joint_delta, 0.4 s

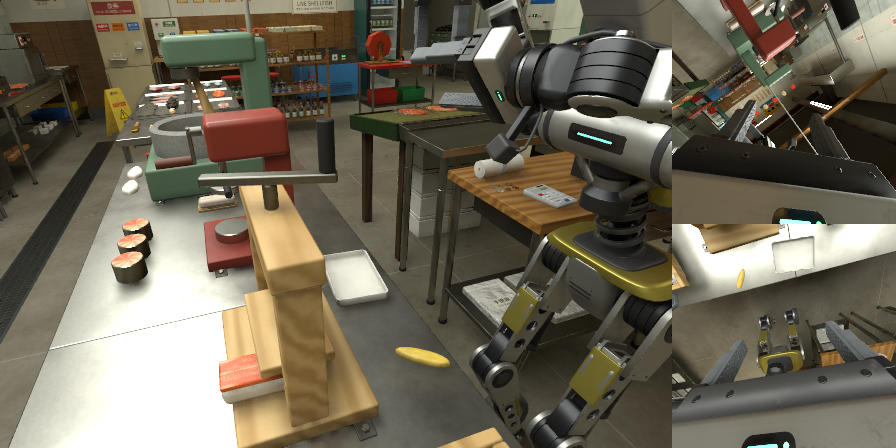R joints 160 15 -131 68 -26 107 -143, 383 -126 1337, 0 0 -100, 0 -100 0, 110. L joints 128 51 -109 102 -3 26 -110, 487 48 1311, 33 -94 -10, 66 16 73, 75. Torso joints 420. Camera 792 546 1397, -26 -84 -47, -95 32 -3

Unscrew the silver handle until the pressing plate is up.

R501501500501500500500500 L232500719579611192452500
